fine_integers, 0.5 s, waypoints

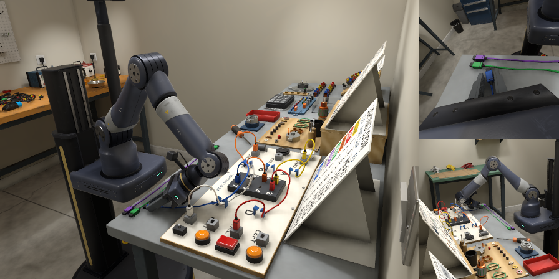R 393 -209 16, -76 -32 -57, -38 92 0, 23. Base. Camera 924 -781 511, -46 81 -37, 88 48 -6
39261,-20889,1603,4286,-21411,2233,2268,0,0,0

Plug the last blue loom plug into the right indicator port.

39272,-20890,1635,4297,-21418,2240,0,21,9,-3
